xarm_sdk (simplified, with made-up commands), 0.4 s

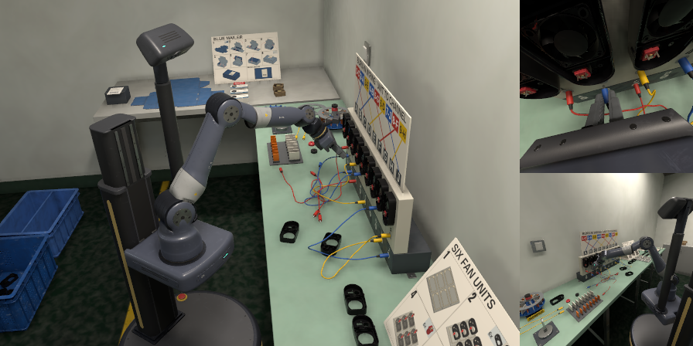R 387 585 122, 53 39 -75, 60 -80 0, 11. Base. Camera 1049 -874 956, -51 70 -49, 83 56 -6
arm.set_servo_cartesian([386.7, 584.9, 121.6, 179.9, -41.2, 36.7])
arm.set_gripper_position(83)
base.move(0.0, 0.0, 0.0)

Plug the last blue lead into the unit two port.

arm.set_servo_cartesian([395.5, 592.1, 121.8, 180.3, -41.4, 36.1])
arm.set_gripper_position(3)
base.move(0.2, 0.1, 0.0)
